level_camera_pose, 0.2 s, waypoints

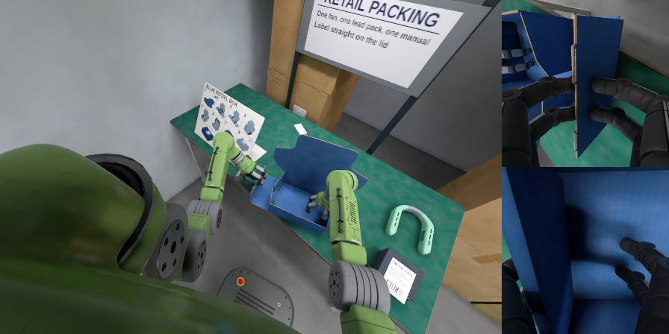R 309 776 313, 3 100 -1, -90 3 43, 78, tips 19 -46 147, 18 48 146, -18 46 147, -18 -46 146. L 41 731 436, 58 76 -28, -69 65 33, 12, tips 18 14 130, 18 -14 130, -18 -14 130, -18 14 130. Base. Camera 795, 0 81 58, 100 0 0
R577694328503600499410503543078t500500500i500500500m500500500r500500500 L510683359558576472431565533012t500500500i500500500m500500500r500500500 B500500500

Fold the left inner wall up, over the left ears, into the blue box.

R577697327506600497410507543077i500499501m500508500 L509686360546586478423551537017t500502500i500497501m500497501r500504502
